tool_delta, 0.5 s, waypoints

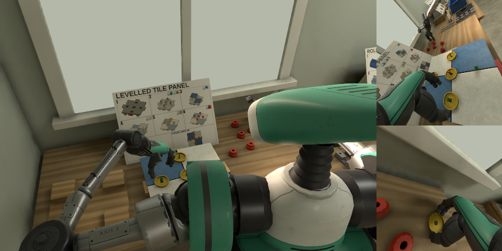R 369 780 1077, 0 100 1, 21 -1 98, 47, tips 15 14 124, 24 75 126, 6 76 126, -10 40 66, -21 39 59. L -96 676 652, -1 100 0, -67 0 -75, 64, tips 15 -7 124, 23 -86 126, 6 -86 125, -10 -40 66, -21 -39 59. Base. Camera 798, 0 60 80, 100 0 0

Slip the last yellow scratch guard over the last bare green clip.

R520454416500500485484t500509499i499497499m500496499r500500497l500500498 L500500500500500500501t500500500i500500500m500500500r500500500l500500500 B500500500
